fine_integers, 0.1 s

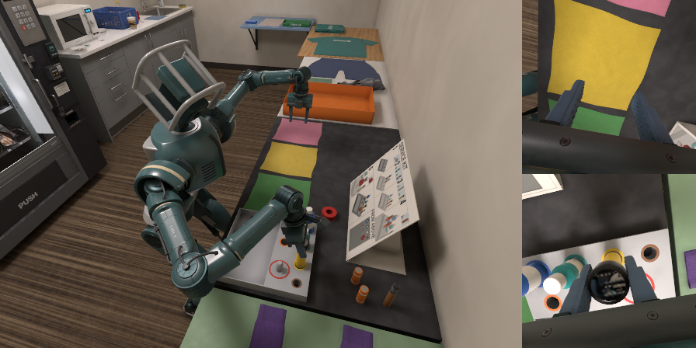R 493 -226 130, 26 1 -97, 1 -100 -1, 39. L 378 420 209, 0 -1 -100, 100 1 0, 60. Base. Camera 505 -765 863, -20 74 -64, 97 24 -2
49328,-22602,12962,-31011,-79,-4131,3887,37769,42050,20929,22047,22319,-141,6012,0,0,0

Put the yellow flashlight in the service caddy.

49329,-22602,12462,-31007,-79,-4119,3363,37749,42074,20909,22047,22320,-145,6012,-5,2,1
